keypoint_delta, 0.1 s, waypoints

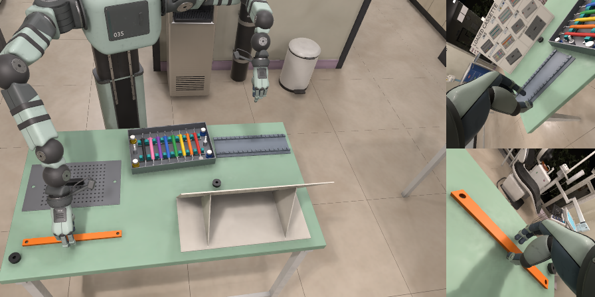R -342 1025 481, 0 100 0, 15 0 -99, 29, tips 13 19 104, 19 60 105, 5 60 105, -8 34 55. L 217 900 1014, 1 100 0, -16 1 99, 7, tips 12 -25 105, 13 -53 106, 5 -37 62, -8 -34 55. Base. Camera 1048, 8 77 64, 99 -11 0

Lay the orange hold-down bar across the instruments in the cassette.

R499511499502499496501499505t500500500i500501500m500500500r500499499 L499500499501500507502500498t500500500i500500500m500500499r500500499 B500499500
